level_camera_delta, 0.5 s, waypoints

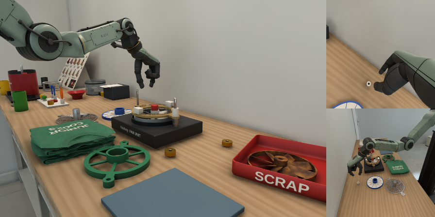R -76 147 1054, -1 100 -1, 76 1 65, 17, tips 20 31 148, 20 82 150, 8 52 89, -13 48 79. Base. Camera 269, 0 24 97, 100 2 0

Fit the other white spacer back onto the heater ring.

R501597500501500500500t500500500i500499500m500500500r500500500 B500500500
